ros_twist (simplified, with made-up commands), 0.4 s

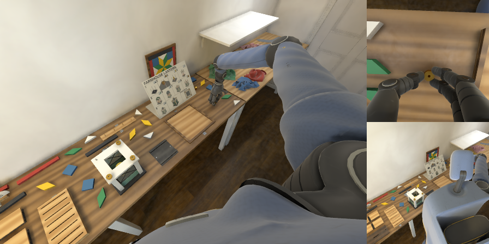R 864 -644 44, 0 -1 -100, -32 95 -1, 13, tips 0 -19 176, 15 18 178, -15 15 178. Base. Camera 130 -41 902, 58 -25 -77, -40 -91 0

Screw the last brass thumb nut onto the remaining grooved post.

twist: {linear: {x: -0.058, y: 0.192, z: 0.134}, angular: {x: 0.01, y: 0.00, z: 1.03}}
gripper: {position: 0.000}
thumb: {thumb_x: 0.000, thumb_y: 0.011, thumb_z: -0.004}
index: {index_x: 0.000, index_y: -0.006, index_z: -0.001}
middle: {middle_x: 0.000, middle_y: -0.006, middle_z: -0.001}
cmd_vel: {linear: {x: 0.000, y: 0.000}, angular: {z: 0.000}}
